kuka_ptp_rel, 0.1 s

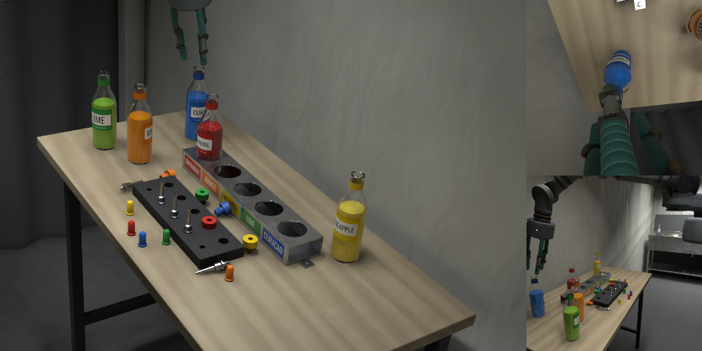R joints -34 13 68 58 -11 47 68, 709 293 229, 22 9 -97, -84 -50 -23, 48. Torso joints 933. Camera -137 -1221 883, 51 71 -49, 84 -54 9

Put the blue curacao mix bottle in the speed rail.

PTP_REL {A1 0.22, A2 -0.34, A3 1.71, A4 -1.43, A5 0.05, A6 -0.30, A7 0.22}
